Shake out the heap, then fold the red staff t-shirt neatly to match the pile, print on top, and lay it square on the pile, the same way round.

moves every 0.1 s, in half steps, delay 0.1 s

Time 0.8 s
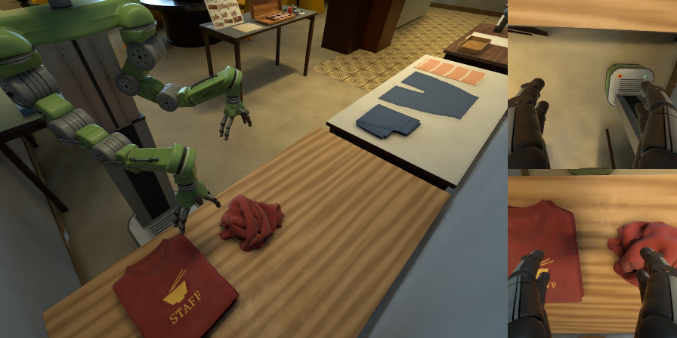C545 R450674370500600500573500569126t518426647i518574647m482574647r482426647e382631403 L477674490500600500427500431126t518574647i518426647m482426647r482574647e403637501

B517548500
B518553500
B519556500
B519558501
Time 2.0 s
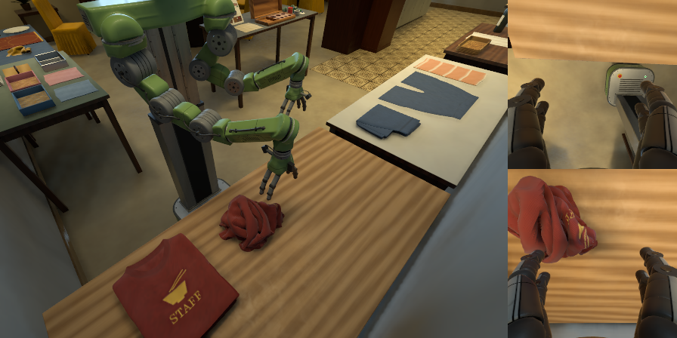C545 R522674404500600500572500569126t518426647i518574647m482574647r482426647e452631436 L548674524500600500427500431126t518574647i518426647m482426647r482574647e473637533

B516545500
B514540500
B512535500
B510529500
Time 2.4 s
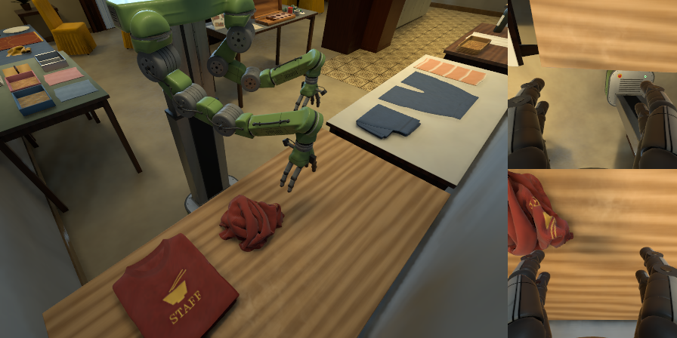C545 R539674411500600500572500569126t518426647i518574647m482574647r482426647e471631445 L565674531500600500427500431126t518574647i518426647m482426647r482574647e493637542

B507523500
B505516500
B503509500
hold
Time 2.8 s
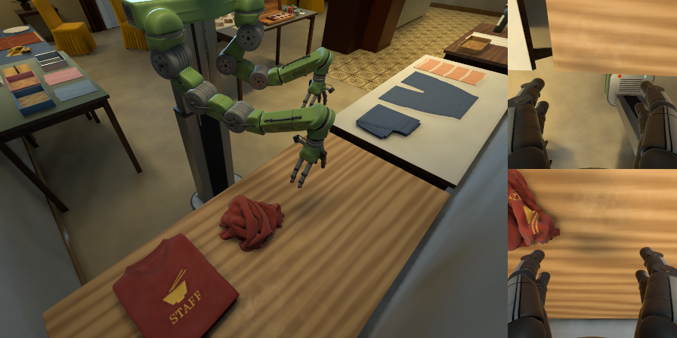C545 R549674416500600500572500569126t518426647i518574647m482574647r482426647e481631450 L576674536500600500427500431126t518574647i518426647m482426647r482574647e503637547

hold
hold
hold
hold
